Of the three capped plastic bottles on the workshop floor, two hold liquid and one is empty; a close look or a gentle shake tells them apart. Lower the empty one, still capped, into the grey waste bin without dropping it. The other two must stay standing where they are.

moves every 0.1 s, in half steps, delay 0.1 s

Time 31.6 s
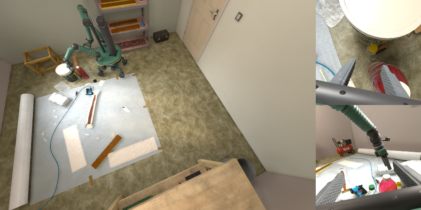C567 R170885690468507406405494532110e212805756 L109933609473596506521500598058e188821632

L454584521500504500500
L465576527
L477558525501502501500
L485540519
L494520511
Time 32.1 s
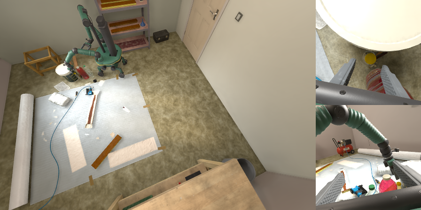C567 R170886690468507406405494532110e212805756 L099953614476597506524500597058e177841632

hold
hold
hold
L500500500500500500500
hold
hold
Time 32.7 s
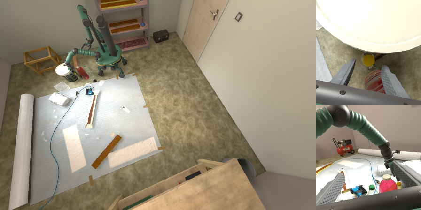C567 R170885690468507406405494532110e212805757 L099955615475597506524500597058e176843633

L499516501
L494536503
L489556502499500499500
L486564502
L486560505499500499500
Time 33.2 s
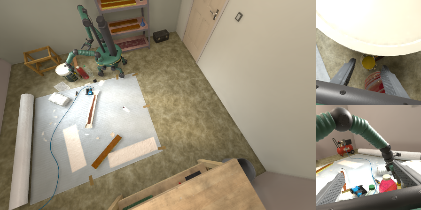C567 R170885690468507406405494532110e212805757 L097962616476597506524500597058e174850633

L490550504
L491538503
L493528501
L497514500
hold
